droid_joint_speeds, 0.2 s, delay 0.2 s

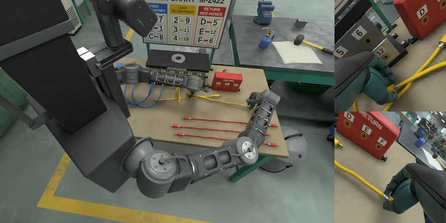R joints 67 31 -59 44 76 -51 -26, 760 -318 860, 5 -5 -100, 88 48 2, 11, tips 14 30 125, 23 55 125, 6 57 125, -10 43 55. L joints 65 8 -78 74 26 -96 90, 616 18 841, -2 7 -100, -86 -50 -2, 25, tips 13 -26 124, 24 -66 126, 6 -66 126, -10 -40 66. Torso joints 305. Base. Camera -27 -354 1652, 42 39 -82, 68 -73 0

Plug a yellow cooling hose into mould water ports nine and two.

[0.00, -0.01, 0.00, -0.01, 0.00, 0.00, 0.00, 1.00, 0.000, 0.000, 0.000, 0.000, 0.000, 0.000, 0.000, 0.000, 0.000, 0.000, 0.000, 0.000, 0.00, 0.00, 0.00, 0.00, 0.00, 0.00, 0.00, 0.85, -0.004, 0.024, -0.001, 0.000, 0.015, 0.002, 0.000, 0.011, 0.002, 0.000, 0.000, 0.000, -0.001, 0.000, 0.000, 0.00]
